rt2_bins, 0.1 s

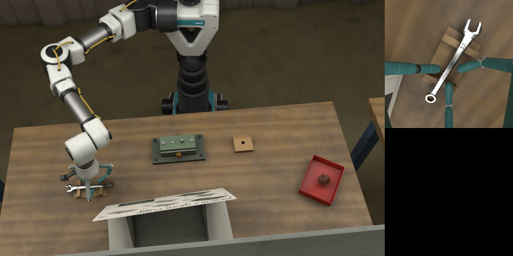R 693 -330 0, 1 -6 -100, -99 -11 0, 33, tips 0 -23 168, 20 12 168, -19 11 168. Base. Camera 1315 82 1423, -53 -4 -85, -5 100 -2

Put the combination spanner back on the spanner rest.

0 127 128 135 128 128 128 208 128 128 128 128 128 128 128 128 128 128 128 128
